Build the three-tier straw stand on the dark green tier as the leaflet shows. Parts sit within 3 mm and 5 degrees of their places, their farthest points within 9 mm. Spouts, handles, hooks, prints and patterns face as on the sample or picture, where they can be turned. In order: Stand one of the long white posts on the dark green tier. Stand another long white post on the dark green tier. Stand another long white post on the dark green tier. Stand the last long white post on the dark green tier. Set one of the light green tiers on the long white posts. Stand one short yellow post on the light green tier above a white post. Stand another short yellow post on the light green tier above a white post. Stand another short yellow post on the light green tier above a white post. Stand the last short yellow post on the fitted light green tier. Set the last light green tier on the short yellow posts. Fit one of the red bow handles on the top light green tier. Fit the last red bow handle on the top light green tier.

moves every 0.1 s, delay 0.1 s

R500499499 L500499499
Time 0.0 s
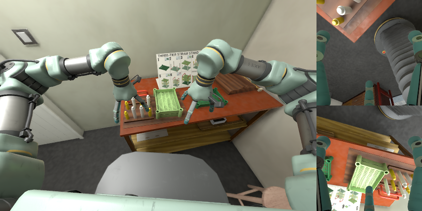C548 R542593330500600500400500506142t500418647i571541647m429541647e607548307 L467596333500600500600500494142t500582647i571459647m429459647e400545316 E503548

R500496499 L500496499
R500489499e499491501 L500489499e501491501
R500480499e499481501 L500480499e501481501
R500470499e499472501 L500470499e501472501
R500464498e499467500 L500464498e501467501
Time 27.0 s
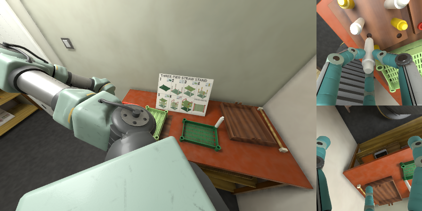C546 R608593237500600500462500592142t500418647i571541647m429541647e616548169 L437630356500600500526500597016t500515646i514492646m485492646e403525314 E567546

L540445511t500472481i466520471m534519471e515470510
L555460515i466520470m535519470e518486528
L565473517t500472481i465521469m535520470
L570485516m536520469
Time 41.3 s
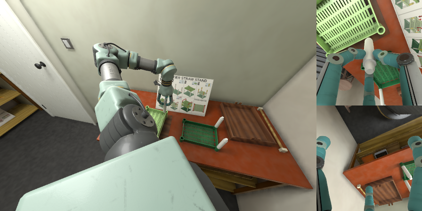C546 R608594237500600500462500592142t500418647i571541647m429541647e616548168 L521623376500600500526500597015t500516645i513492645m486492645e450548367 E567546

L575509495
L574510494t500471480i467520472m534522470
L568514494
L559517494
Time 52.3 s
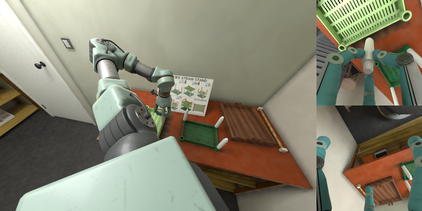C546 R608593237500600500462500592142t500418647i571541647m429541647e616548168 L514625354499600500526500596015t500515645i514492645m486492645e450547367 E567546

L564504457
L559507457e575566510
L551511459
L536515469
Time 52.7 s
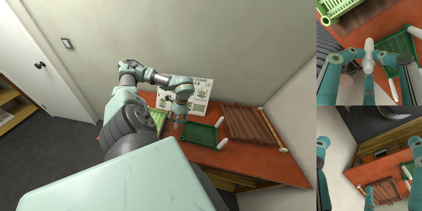C546 R608593237500600500462500592142t500418647i571541647m429541647e616548168 L533627342500600500526500597015t500515645i514492645m486492645e472569371 E567546

L522518480
L510515489
L503509495500500499500
hold
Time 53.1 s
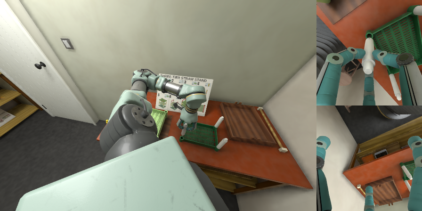C546 R608594237500600500462500592142t500418647i571541647m429541647e615548168 L540632336499600500526500597015t500515645i514492645m486492645e479575371 E567546

hold
hold
hold
L499507498
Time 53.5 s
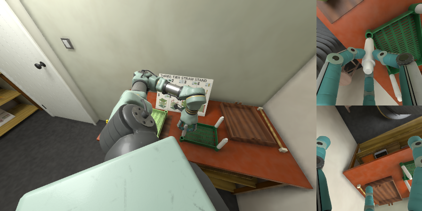C546 R608594237500600500462500592142t500418647i571541647m429541647e616548168 L541633336500600500526500597015t500515645i514492645m486492645e479575371 E567546

L498514498
L498519498
L499518499
L499515499501500500500
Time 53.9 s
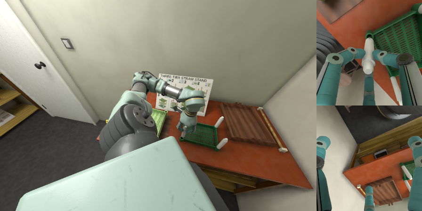C546 R608594237500600500462500592142t500418647i571541647m429541647e616548168 L541639336500600500526500597015t500515645i514492645m486492645e479577370 E567546

L499512499
L499511500
L499512501i464520468m535520469
L499513502
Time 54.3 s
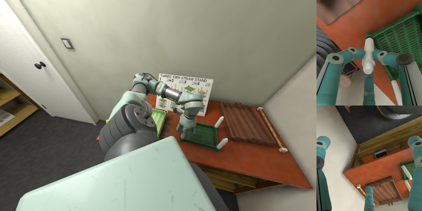C546 R608594237500600500462500592142t500418647i571541647m429541647e615548168 L541642336500600501526499597015t500515645i514492645m486492645e479579369 E567546

L499514502
L498517502
L498519502
L498518501
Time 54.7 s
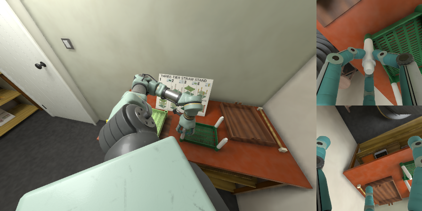C546 R608594237500600500462500592142t500418647i571541647m429541647e616548169 L541645338501600501526499597015t500515645i514492644m486492644e478580370 E567546

L498516501t500472481i466520471m534520470
hold
hold
hold
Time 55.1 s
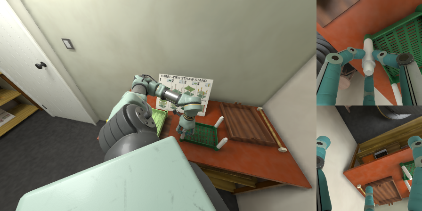C545 R608594237500600500462500592142t500418647i571541647m429541647e616548170 L541646338501600501526499597015t500514644i514492644m486491644e479581370 E567546

L498509500t500479488i473516481m527516481
L499503499t500493496i489506495m510506495
L499500499t500501500i500500501m500500501
L499497499t500502500i501500500m499500500
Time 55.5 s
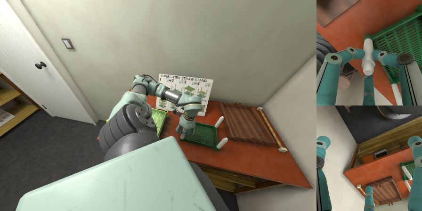C546 R608594237500600500462500592142t500418647i571541647m429541647e616548169 L541645338500600501526499597018t500515644i515491644m485491644e479581370 E567546

L499490499t500503500i502499500m498499500
L499481499t500504500i502499500m497499500
L499466498500500500500t500515501i512493501m488493501
L497453499t500523502i520489502m481489502
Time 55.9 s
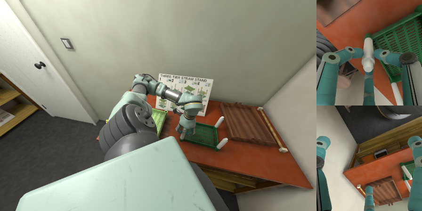C546 R608593237500600500462500592142t500418647i571541647m429541647e615548168 L541641337500600500526500597029t500522644i520488645m481488645e479579369 E567546

L488449507t500528502i524486502m476487502
L476453518t500528501i525486501m475486501
L462465531500501500500t500527500i525486500m475486500
L451478539t500524500i525486499m475486499
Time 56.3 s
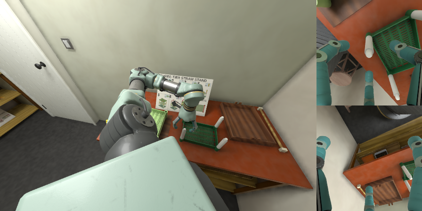C546 R608594237500600500462500592142t500418647i571541647m429541647e615548168 L535627341500600500526500597098t500558647i550472647m451472647e472569371 E567546

L444488545500502500500t500521500i521487499m478487499
L441494547500502500500t500514500
L441496548500502500500
L441498548500502500500t500505500e451440476
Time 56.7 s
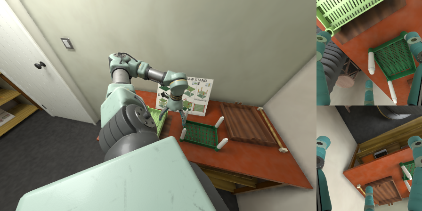C546 R608593237500600500462500592142t500418647i571541647m429541647e616548168 L517625357500600500529500596142t500580647i571459646m429459646e452549368 E567546

L441500548t500502500
L442502548501502500500t500501500
L445506545
L451511539501502500500
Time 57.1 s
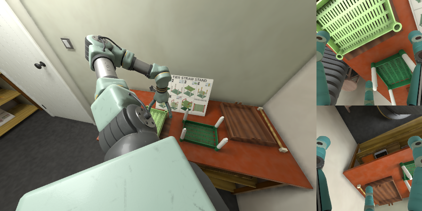C546 R608593237500600500462500592142t500418647i571541647m429541647e616548168 L500626372500600500530500595142t500582647i571459646m429459646e440534360 E567546

L464516528
L478519517
L489515507
L496509502500501500500
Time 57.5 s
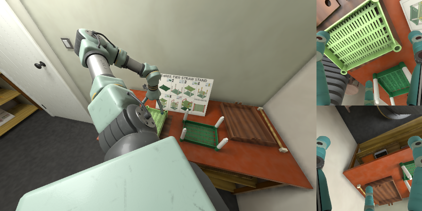C546 R608593237500600500462500592142t500418647i571541647m429541647e616548168 L493632378500600500531500595142t500582647i571459646m429459646e438532358 E567546

hold
hold
hold
L499498498
hold
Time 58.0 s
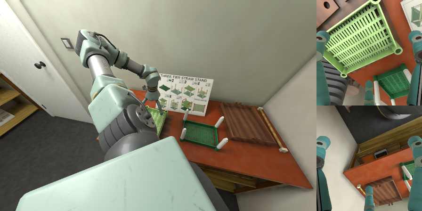C546 R608593237500600500462500592142t500418647i571541647m429541647e616548168 L492632378500600500532500595142t500582647i571459646m429459646e438532359 E567546

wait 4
Lt500502499i502500500m498499500
Lt500509495i508496496m492496496
Lt500518489i516491490m484491490
Lt500522484i521488485m480489485
Lt500518486i517490486m483490486
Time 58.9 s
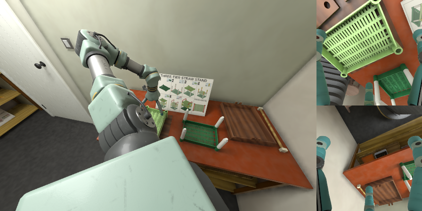C546 R608593237500600500462500592142t500418647i571541647m429541647e616548168 L492632378500600500532500595142t500595639i582453640m418453640e438532358 E567546

Lt500510491
Lm495497495
Li502499498
hold
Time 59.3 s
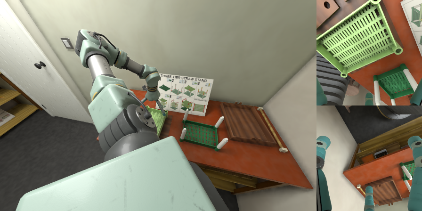C546 R608593237500600500462500592142t500418647i571541647m429541647e616548168 L492632378500600500532500595142t500609627i595445629m405445629e438532358 E567546

L500502498
L500510499
L500524499
L499539499
L499550499
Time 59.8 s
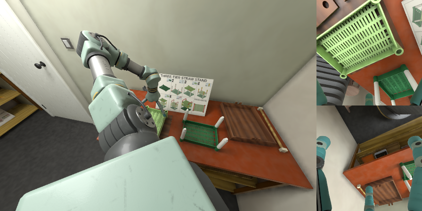C546 R608593237500600500462500592142t500418647i571541647m429541647e616548168 L493638378500600500532500595142t500609627i596445629m405445629e440535360 E567546

L500556500
L500554499
L499545499
L499532498
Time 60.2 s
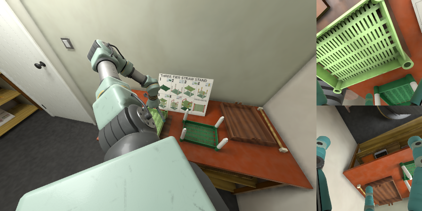C546 R608593237500600500462500592142t500418647i571541647m429541647e616548168 L493655378500600500532500595142t500609627i596445629m405445629e445544365 E567546

hold
hold
L499501499501500500500
hold
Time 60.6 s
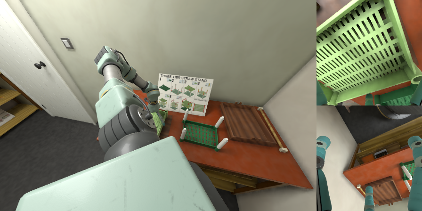C546 R608593237500600500462500592142t500418647i571541647m429541647e616548168 L493659378500600500532500595142t500609627i596445629m405445629e447547366 E567546

hold
hold
Lt500491507i492505506m505503504
Lt500490508i490506507
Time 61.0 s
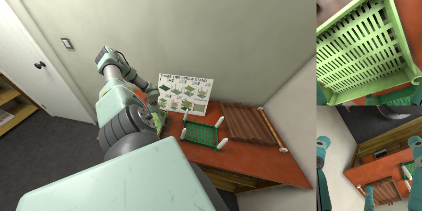C546 R608593237500600500462500592142t500418647i571541647m429541647e616548168 L492659378500600500532500595142t500605631i592447632m407446631e447547366 E567546

L500499499t500494504i495503503m505503503
Lt500499501i500500501m501500501
Lt500493503i491504506m510505507
Lt500482509i475513514m524513514
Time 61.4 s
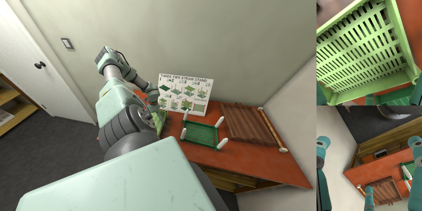C546 R608593237500600500462500592142t500418647i571541647m429541647e616548168 L492659378500600500532500595142t500600635i591449633m409448632e447547366 E567546

Lt500470511i458523517m541523518
Lt500472509i455524516m544524517
Lt500484504i459518515m540518516
Lt500524490i497493500m504495501
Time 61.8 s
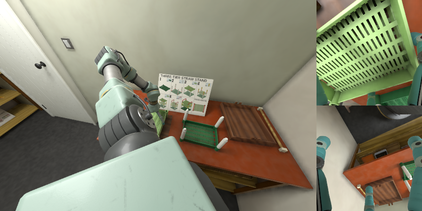C546 R608593237500600500462500592142t500418647i571541647m429541647e616548169 L493659378500600500532500595142t500578644i588457636m410456635e447547366 E567546

Lt500528487m505494500
Lt500525487i496492499m506493501
Lt500505497i495496501
Lt500496503i492497503m508497503
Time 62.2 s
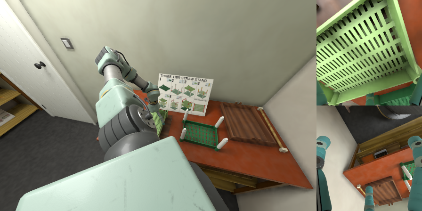C546 R608593237500600500462500592142t500418647i571541647m429541647e616548168 L493659378500600500532500595142t500603633i590450633m410449633e447547366 E567546

Li492497503m509498504
Lt500497502i491498504m510499505
Li491498504m511500505
L499499499i490499504m512500505
Li489499505m512501506
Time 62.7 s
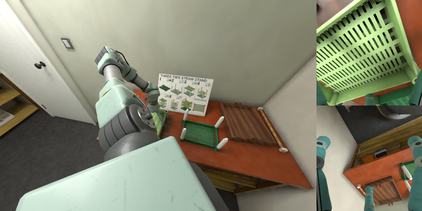C546 R608593237500600500462500592142t500418647i571541647m429541647e616548168 L493659378500600500532500595142t500599636i590449633m411449633e447547366 E567546

Li488500506m513501506
L499499499i487500506m514501506
Li486501507m514501507
Li485501507m515501507
L499495499i484501507
L499489499i483502508m516502508
L500478499m517502508
L500466499i482502508m518502508
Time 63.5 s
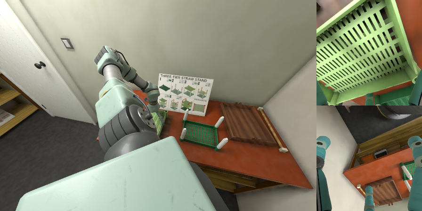C546 R608593237500600500462500592142t500418647i571541647m429541647e616548168 L492658378500600500532500595142t500599636i589449633m411450633e446546365 E567546

L502455497500504500500m519502508
L505445496500510500500i481502509e485476489
L515443492500517500500i480502509m520502509
L528445488500522500500i479502509m520502509
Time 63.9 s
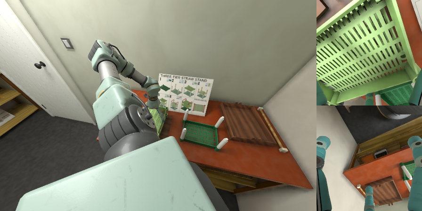C546 R608593237500600500462500592142t500418647i571541647m429541647e616548168 L494643378500600501539499592142t500599636i589450633m411450634e442538362 E567546

L541454483500525500500i478503509m521502509
L551463480500526500500m522502509
L557473478499526500500i477503510
L560480477499526500500m523502510
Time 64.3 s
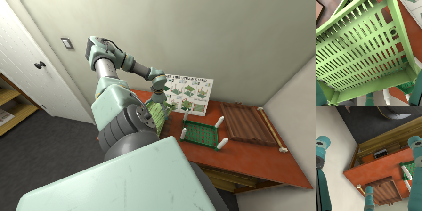C546 R608593237500600500462500592142t500418647i571541647m429541647e616548168 L506632373500600501559499580142t500599636i589451634m411450634e445540364 E567546

L562485476500525500500i476502510m524502510
L562488475500525500500i475502510m525502510
L563489475500525500500
L563490475500525500500i474502510m526502510
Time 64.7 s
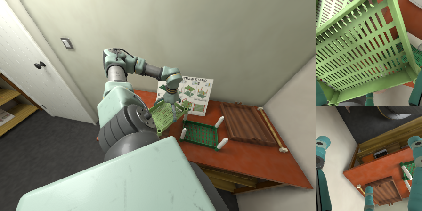C546 R608593237500600500462500592142t500418647i571541647m429541647e616548168 L524627366500600501579500561142t500599636i589451634m411450634e457556369 E567546

L563491475500525500500i473502511m527502511e567549508
L563491475500525500500e570538505
L564491475500526500500i472502511m528502511e573527502
L564490475500526500500i471502511m529502511
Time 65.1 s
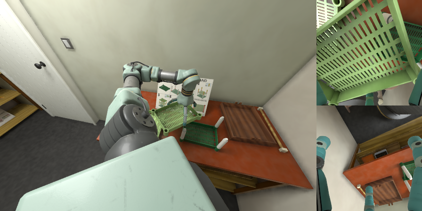C546 R608593237500600500462500592142t500418647i571541647m429541647e616548168 L544626359500600500592500538142t500599636i589451634m411450634e477569372 E567546

L564490475500526500500i470502511
L563491475500526500500m530502511
L563493475501526500500i469502511m531502512
L563495475501526500500m532502512
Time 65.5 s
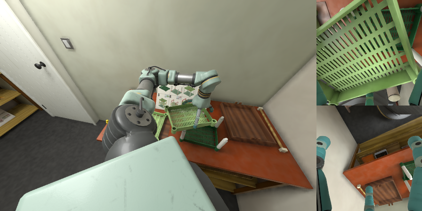C546 R608594237500600500462500592142t500418647i571541647m429541647e615548168 L563623352500600500599500512142t500599636i589450634m411450634e498572370 E567546

L559498477501525500500i468502512
L553502479500525500500i467502512m533503512
L541508483500523500500m534503512
L526513489500518500500i466502512
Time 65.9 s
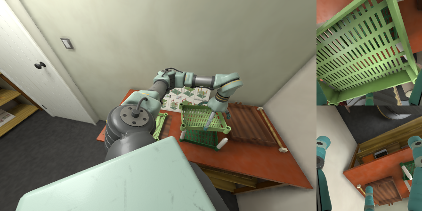C546 R607594237500600500462500592142t500418647i571541647m429541647e615548168 L581624346500600500599501485142t500599636i588450634m411450634e515572365 E567546

L513514494500512499500i465502512m535503512
hold
Li464503512m536503513
Lm537503513
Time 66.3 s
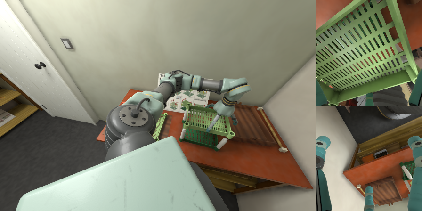C546 R607593237500600500462500592142t500418647i571541647m429541647e615548168 L586628344500600500596500472142t500599636i588450634m411450634e518574364 E567546

Li463503513m538503513
Li462503513
Lm539504513
L499500499i461503513m540504513
L498502499501500501500i460504513
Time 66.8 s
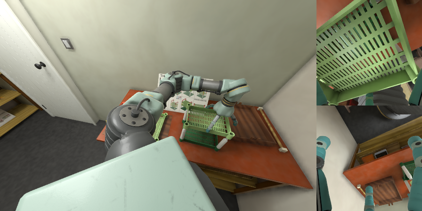C546 R607594237500600500462500592142t500418647i571541647m429541647e615548168 L586628344500600500596500472142t500599636i588450634m412450634e518574364 E567546

L498504499m541505513
L498505499i459504513
L498506499500500501500i458504513m542505513
L498506499m543505514
